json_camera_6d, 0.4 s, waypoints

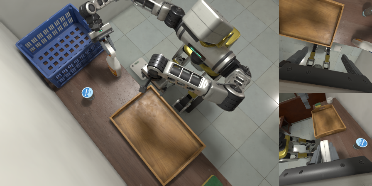R -143 -211 999, 44 78 44, -81 55 -18, 24. L 61 -39 916, -1 30 95, -66 -72 22, 110. Camera 1160, 1 -30 -95
{"right": {"position": [-0.143, -0.211, 0.999], "rotation": [0.382, 0.281, -0.880, -0.813, 0.554, -0.176], "gripper": 0.024}, "left": {"position": [0.061, -0.039, 0.916], "rotation": [-0.754, 0.625, -0.204, -0.657, -0.721, 0.219], "gripper": 0.110}}

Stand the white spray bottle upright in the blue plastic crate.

{"right": {"position": [-0.142, -0.221, 0.970], "rotation": [0.382, 0.273, -0.883, -0.813, 0.553, -0.181], "gripper": 0.000}, "left": {"position": [0.062, -0.039, 0.916], "rotation": [-0.754, 0.624, -0.204, -0.656, -0.722, 0.219], "gripper": 0.110}}
